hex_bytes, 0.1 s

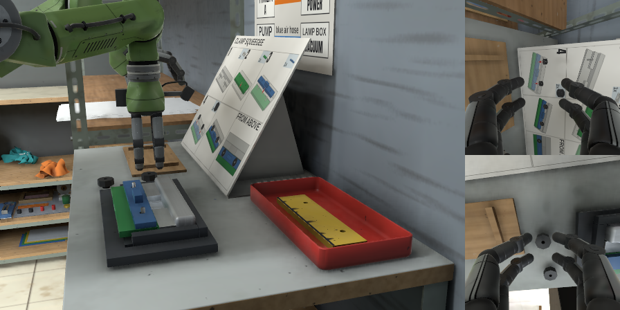R -163 239 908, 0 100 0, 20 0 -98, 29, tips 18 -22 146, 18 23 147, -18 23 147, -18 -22 146. L -150 132 1109, 61 71 34, 71 -68 15, 55, tips 18 35 146, 18 -35 147, -18 -35 146, -18 35 147. Base. Camera 1155, 0 25 97, 100 2 0

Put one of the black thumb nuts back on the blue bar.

7FC80384B800800800C5B800800800800800800800800800800800800800800800800800800912800800800800800800800800800800800800800800800
